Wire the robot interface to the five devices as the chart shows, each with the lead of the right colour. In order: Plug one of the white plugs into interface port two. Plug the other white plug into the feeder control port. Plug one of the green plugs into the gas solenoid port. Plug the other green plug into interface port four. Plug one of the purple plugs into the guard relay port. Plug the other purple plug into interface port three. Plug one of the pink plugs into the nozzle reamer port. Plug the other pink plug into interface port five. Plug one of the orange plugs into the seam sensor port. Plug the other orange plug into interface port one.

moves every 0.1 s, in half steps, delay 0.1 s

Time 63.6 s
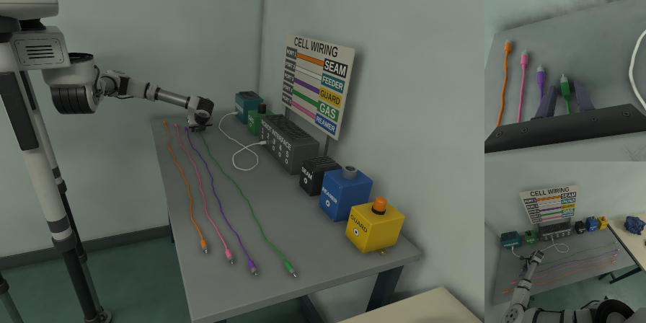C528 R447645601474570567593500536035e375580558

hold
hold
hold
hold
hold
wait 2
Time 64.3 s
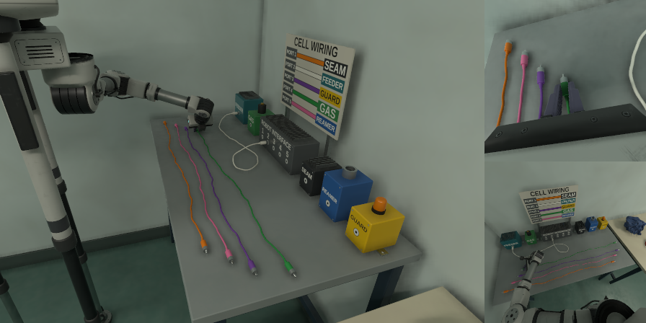C528 R447645601474570567593500536013e375580558

R500480500
R500458500500504500500
R502432501500516500500
R504422501500528500500
R513430498500536500500
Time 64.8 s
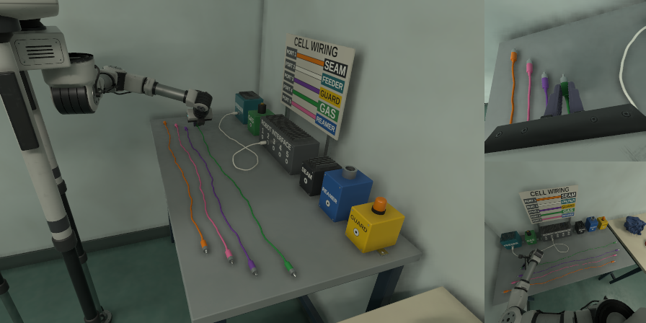C528 R448634601481570569596500527013e370573558

R527450496500538500500
R535472495500540500500
R540482494500540500500
R542488493498540499500
R545492492498540499500
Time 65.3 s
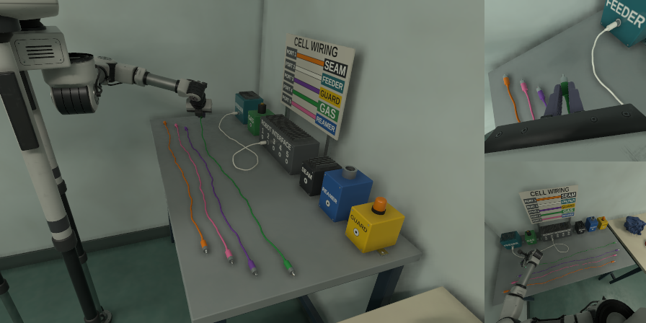C528 R456626599505570571600500493013e364566557

R547496493501540498500
R547500493501540498500
R547502491500540500500
R547502491498540499500e496492499
R547502491498540499500e494490500
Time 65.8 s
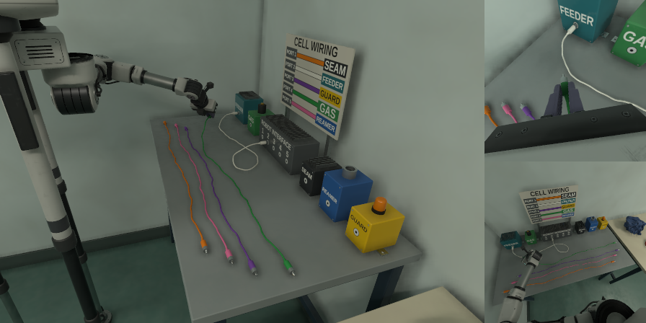C528 R468626597529570565591500459013e362565557

R545504492499540497500e496494499
R545506492501540498500
R546512490500542500500
R547510491500542500500
R547514491498540499500
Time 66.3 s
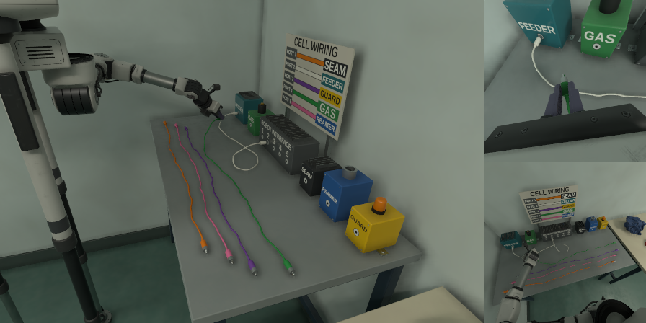C528 R480628595549570551571500430013e363564557

R547518491498540499500e524490504
R547522491500538500500e528486505
R544522494500534500500
R543520498500530500500
R544520506500526500500
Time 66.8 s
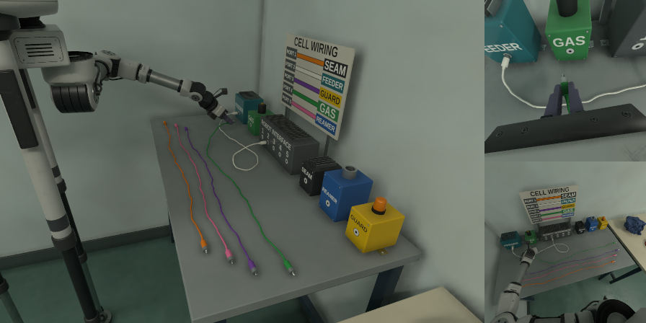C528 R492633593562571533547500412013e370561558

R549520512500524500500
R546518513501520498500
R539514511501516498500
R521510505
R509504503500504500500
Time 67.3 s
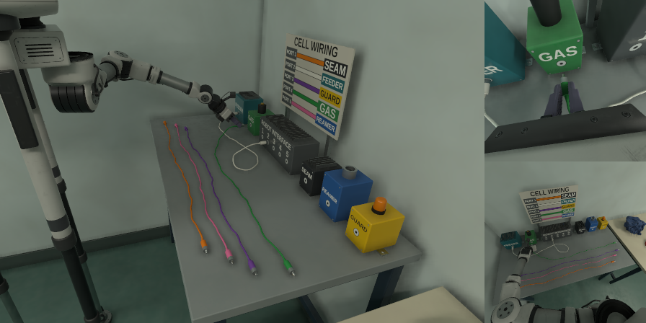C528 R502637596567570523532500405013e380563559

hold
hold
hold
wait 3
R511500504
R522498510
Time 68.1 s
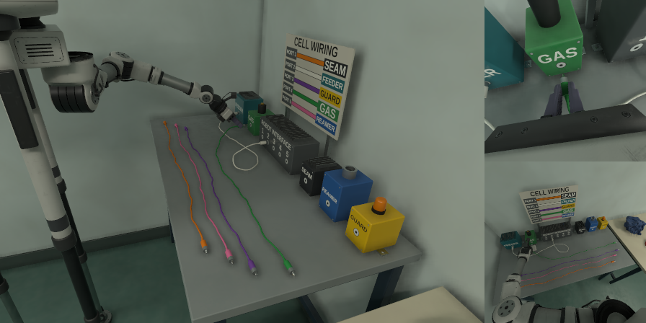C528 R502637596567570523532500405013e381563559

R527498509500498500500
R523498508
R519498506
R516500508
R516500508
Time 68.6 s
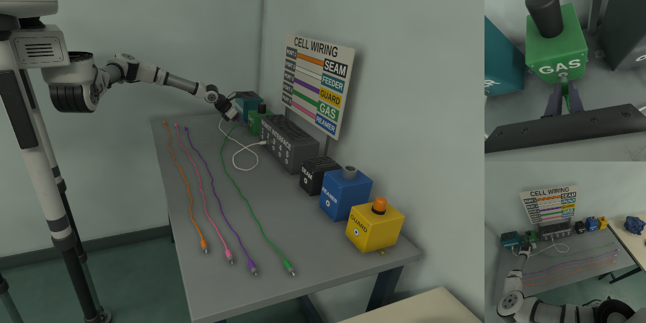C528 R508636598567571523533500405013e386565558

R518500508
R516500508
hold
hold
hold
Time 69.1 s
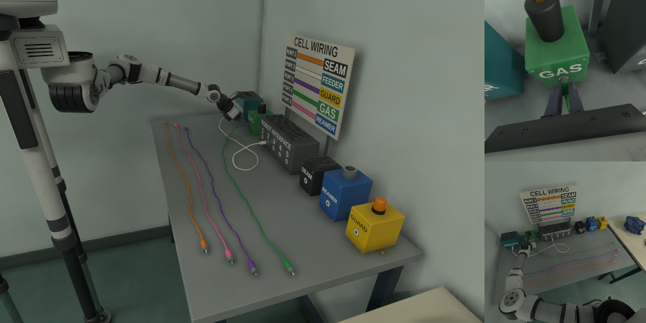C528 R509637598567571523532500405013e388565558

R504498501
R500498500
R498498499
hold
R498498499
hold
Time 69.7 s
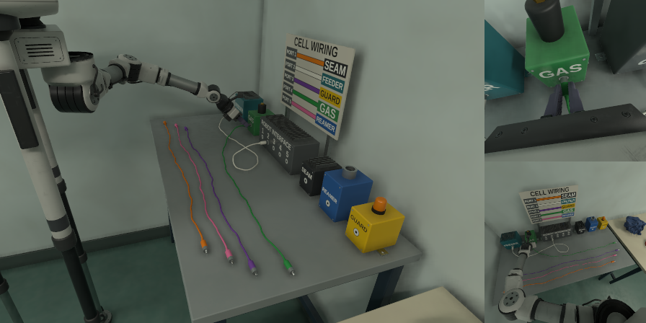C528 R509637598567571523533500405013e388565558

hold
R496498499500500500519
hold
hold
hold
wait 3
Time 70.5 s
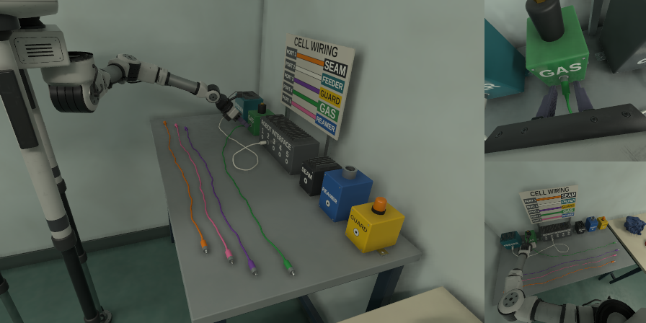C528 R509636598567571523533500405032e387565558

hold
R492482497
R481462494
R459446484500502500500
R446446465500504500500
R455458434500512500500e443448493
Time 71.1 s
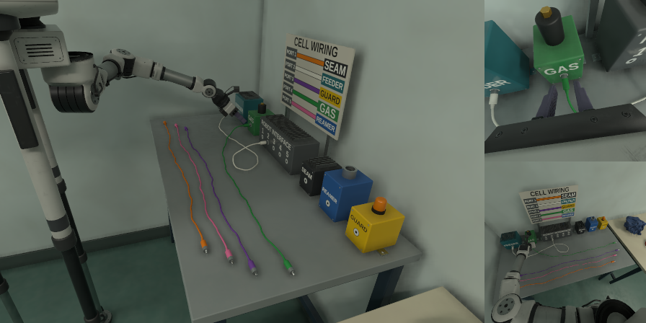C528 R502627595567570523532500405032e379557558

R479474400500520500500e460460493
R502492380498526499500e480480495
R514498376498528499500e494490498
R521502376498528499500e511494499
R521502376500528500500
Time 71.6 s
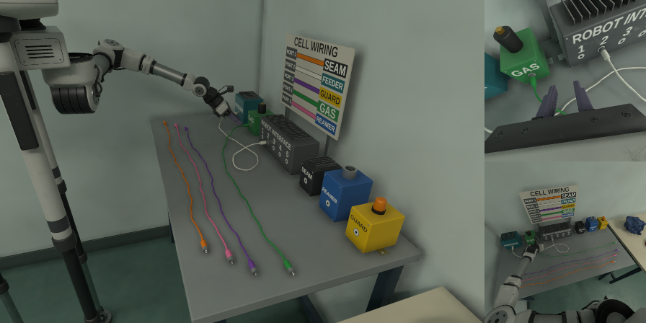C528 R501624567571570508512500401032e374551557

R520502378500528500500
R518502377500528500500
R518502377500528500500
R518502377498528499500
R520502378498528499500e542500500
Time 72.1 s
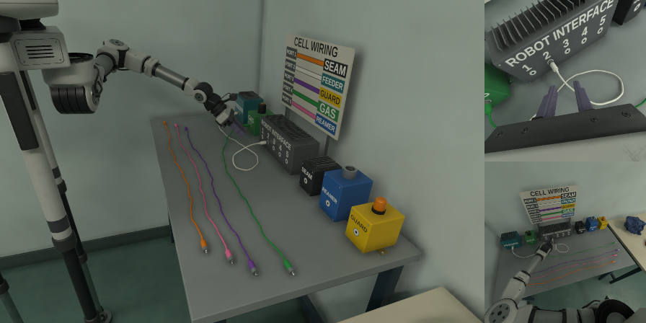C528 R505625537571570492488500401032e380552558

R519502380500528500500
R518502379500528500500
R518502379500528500500
R518502379498528499500e559508495
R518502379500528500500e566504491
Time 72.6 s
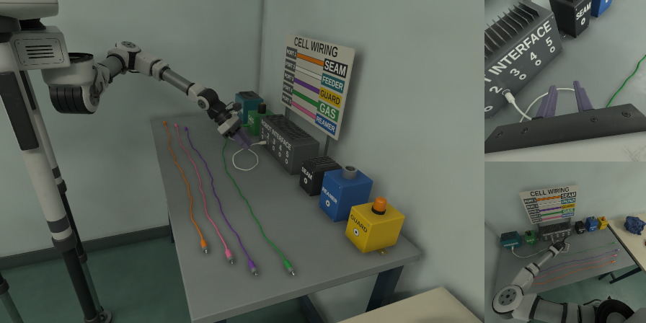C528 R510625506567570475465500406032e393553557

R518502379500528500500e567504489
R518502379500528500500e576508481
R519502380498528499500e574508481
R519500380498528499500e578508476
R517500381498528499500e580506470
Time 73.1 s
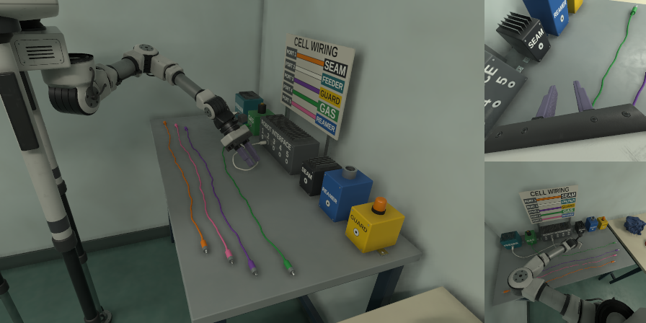C528 R514626476559570459443500418032e412555552

R517502381500526500500e584506463
R517502381500526500500
R519502380501528498500
R517502381501528498500
R517502381500528500500
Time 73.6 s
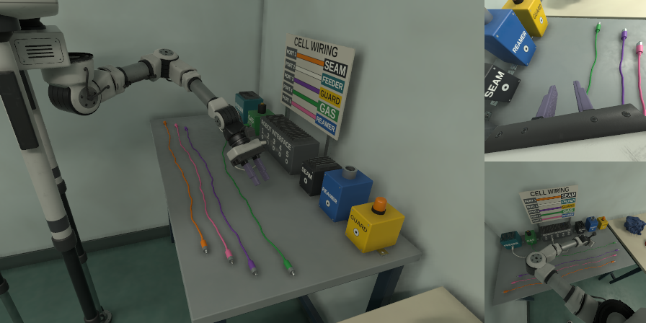C528 R519626445548570447425500434032e432558541

R517504381498528499500
R519506382498528499500
R519510382500526500500
R518512384500526500500
R515520387500526500500
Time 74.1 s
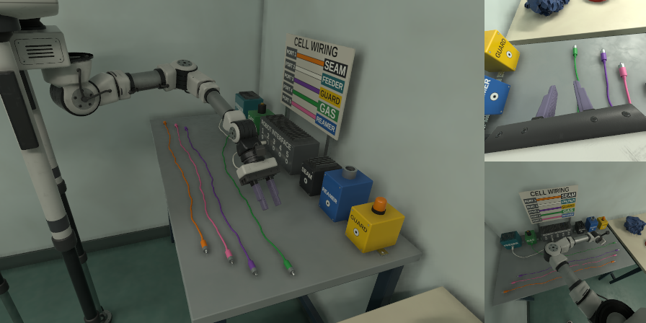C528 R523628415533570437412500453032e451565524

R516524398498524499500
R512522422499518497500
R509518448501512498500
R505508474
hold
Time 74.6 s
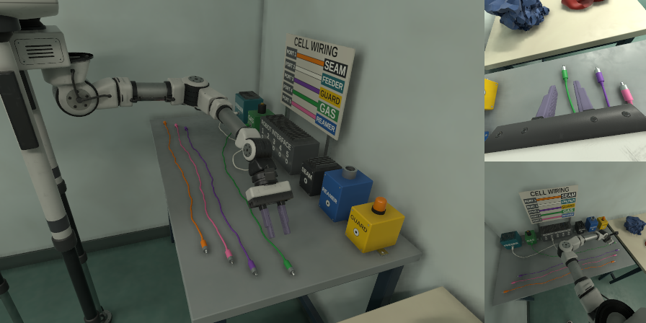C528 R525633397524570432406500466032e459574510

hold
hold
hold
R507508485
R515518469
R520528452
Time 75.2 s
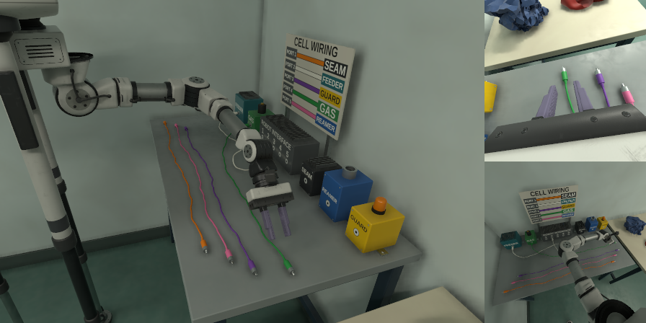C528 R526634396525569432406500466032e461575507

R524534449
R519534458
R511534474
R505532491
R501530498
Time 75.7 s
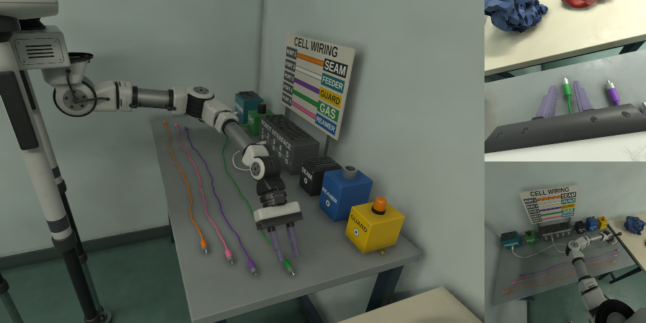C528 R530642386524570432406500466032e464581497

R500518500
hold
hold
R500500500500500500468
hold
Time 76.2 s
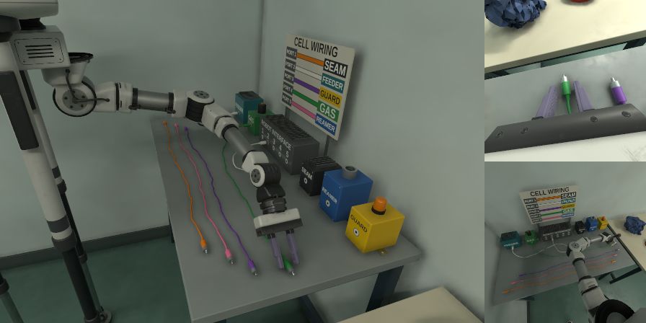C528 R530645386525569432406500466032e464582497

hold
hold
hold
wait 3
R500480500
R499456502500496500500
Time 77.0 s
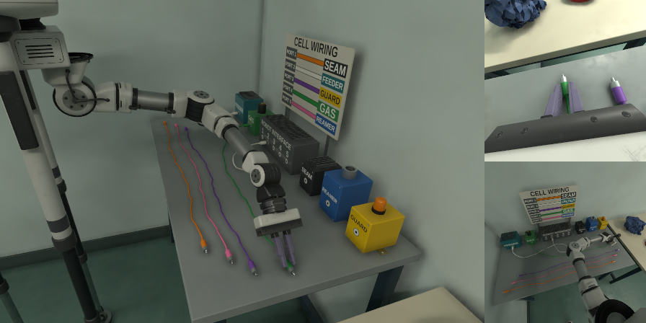C528 R530645386524570432406500466013e464581497

R501424503500486500500
R499408508500476500500
R497410533499466502500
R495426566499462502500
R491456596499462502500
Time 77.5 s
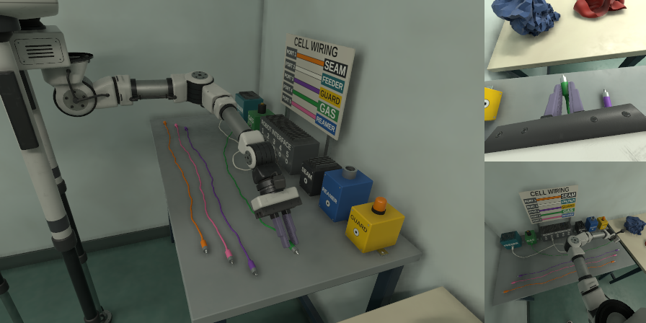C528 R530626390537569438414500449013e462559504

R488480612500464500500
R488496618500464500500
R487500620500464500500e448500579
R487500620499466502500
R487500620501466503500
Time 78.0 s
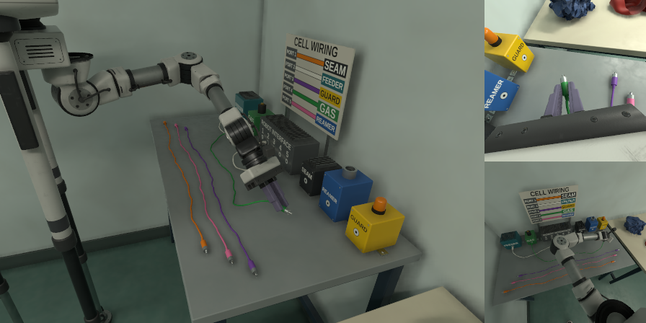C528 R527622418554569452434500425013e450555524

R487500620502466501500e440510566
R487502620500466500500e437506561
R489502621500466500500
R489502621500466500500
R487504620500466500500e432510551
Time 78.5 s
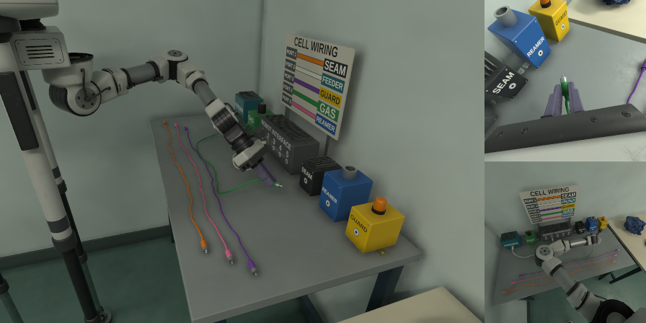C528 R524622449565569470458500409013e434558540

R486506622500466500500e432506545
R486508622502466501500e433506541
R487510620502466501500e438510534
R487510620500466500500e437510531
R485514619500466500500e440512526
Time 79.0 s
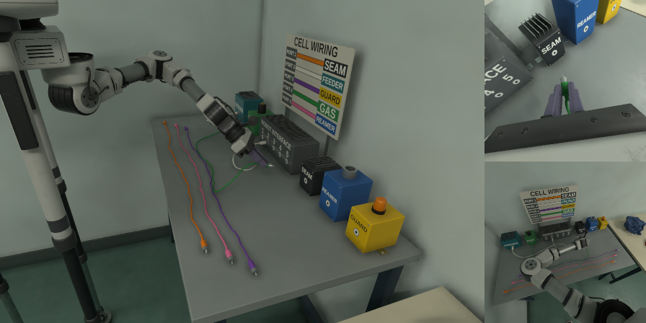C528 R521624480572569490487500401013e417560550

R487516620500466500500e444510523
R488518618500466500500
R498524607499468502500
R509528592501470503500
R526536566502474501500
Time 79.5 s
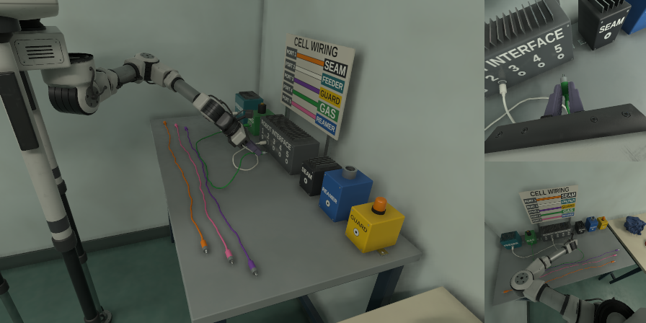C528 R519628509571569510515499401013e406564555

R538540543502476501500e534536488
R541538522500480500500e541532486
R535528514500486500500e537526485
R521518507e520514492
hold
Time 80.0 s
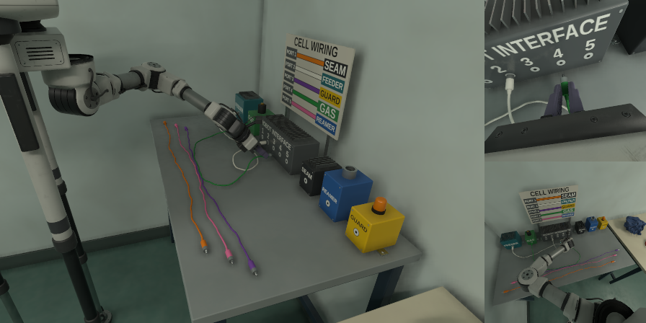C528 R528637517568570522532500405013e414571552

hold
hold
hold
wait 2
R512498502500498500500
R525498506
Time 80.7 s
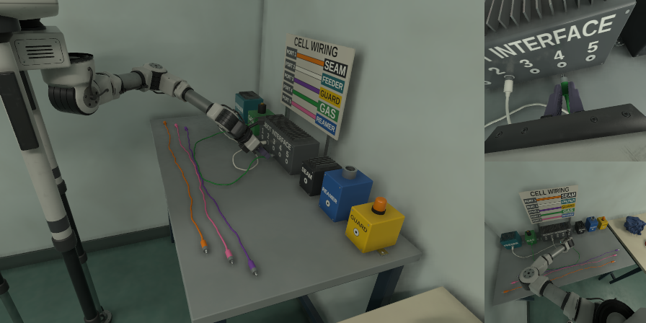C528 R529637518568570523532500405013e415571551

R529498508500498500500
R523498508
R519498506
R517498506
R519500506
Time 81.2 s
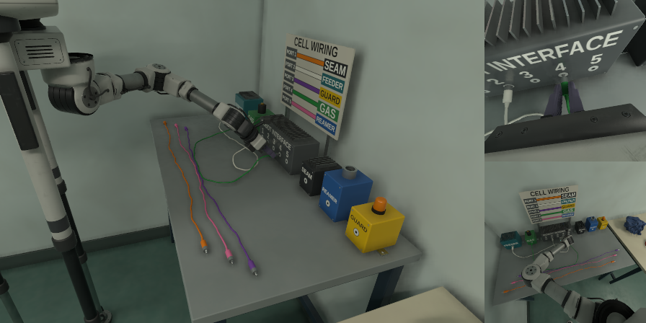C528 R534636519568570523533500406013e418571550

R521500507
R518500508
R515500507501500496500
R511500506
hold
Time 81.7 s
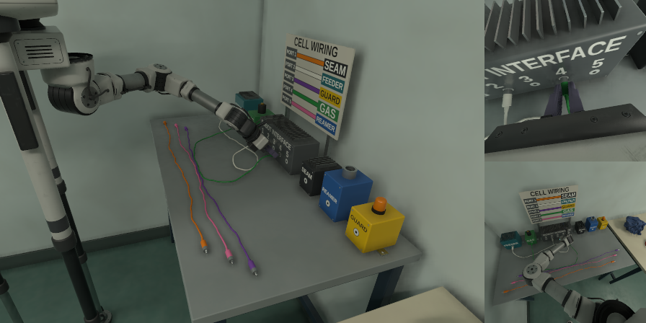C528 R535637519567570523533500406013e419572549

hold
R505500504
R502500501
R498500499
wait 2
R498498499
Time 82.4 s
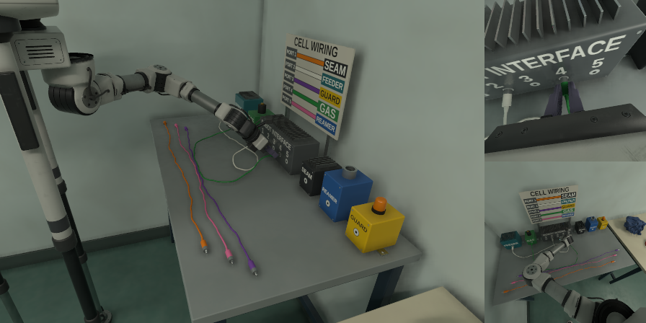C528 R535637519568569523533500406013e419572549

hold
R498500499500500500519
hold
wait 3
R498498499
hold
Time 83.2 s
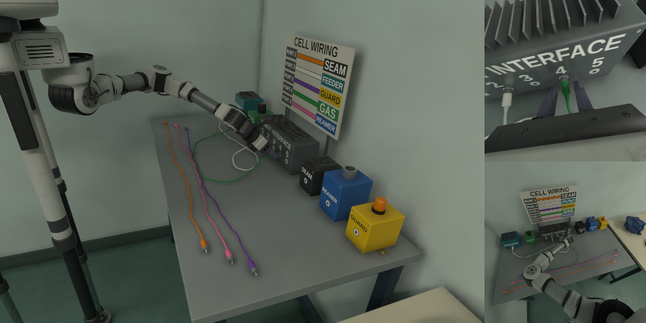C528 R535637519568569524533500406032e419572550

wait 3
R492482497e495482503
R483464494e487470508
R461448485e477462511
R444450473499502502500
R443454443500514500500
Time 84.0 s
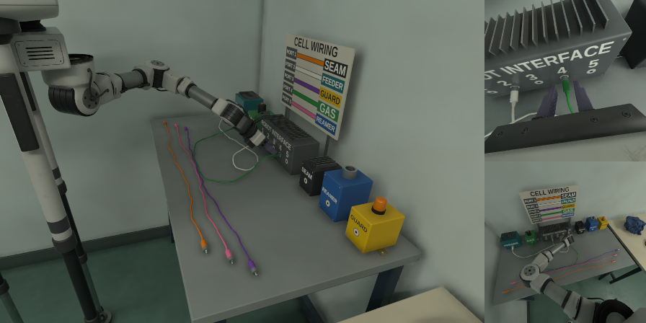C528 R530629517568569523533500406032e414565552

R451476414500528500500
R468490396500538500500e498486499
R478500396500540500500e510486495
R483502393500540500500
R483504393500540500500
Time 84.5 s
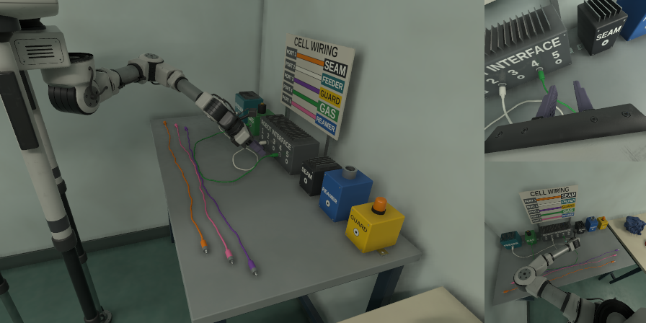C528 R520625495572569505507500400032e413562552

R485502394500542500500
R485504396500542500500e530488487
R485502396500540500500e535484484
R483504395499540502500e541488478
R483504393497540501500e541490478
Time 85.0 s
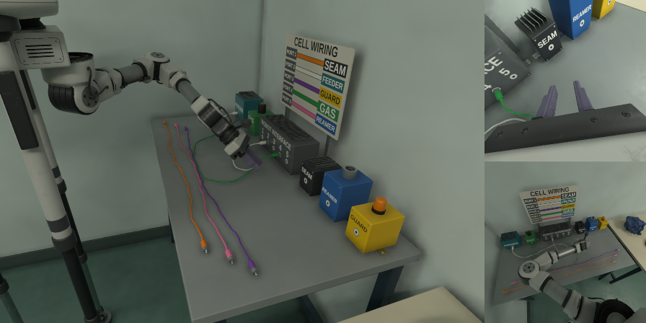C528 R516625468570569480472501404032e422560548

R483504395498542499500e546486471
R483502395500542500500e548480470
R483504395500540500500e552478465
R485502396500540500500
R482506397500540500500
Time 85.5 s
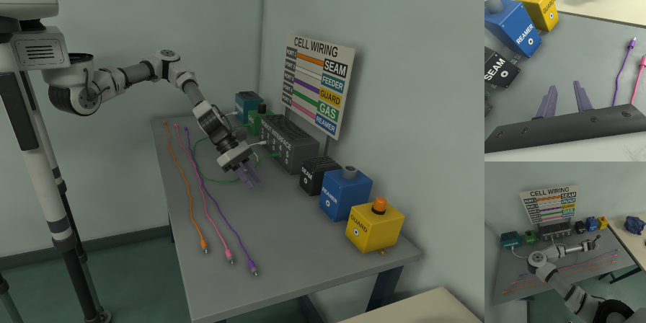C528 R511626442558569457441500420032e434556539

R482504397500540500500e558466446
R483508395499540502500e562462434
R483512395500542500500e564458424
R482518397498540499500e564458412
R484522404498538499500e558464410
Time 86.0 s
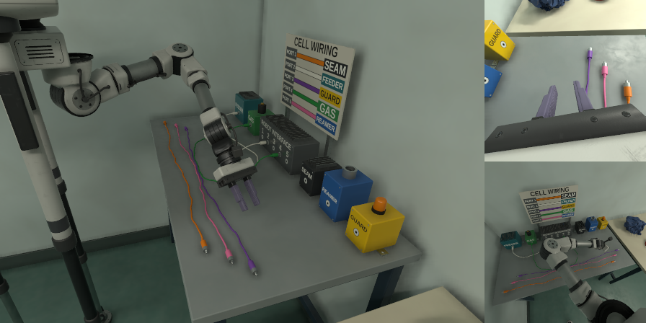C528 R507629415539569440416500446032e450547522

R486524411500534500500e549490424
R490520431500528500500e536520451
R491514453500520500500e522526474
R495506477500510500500
hold
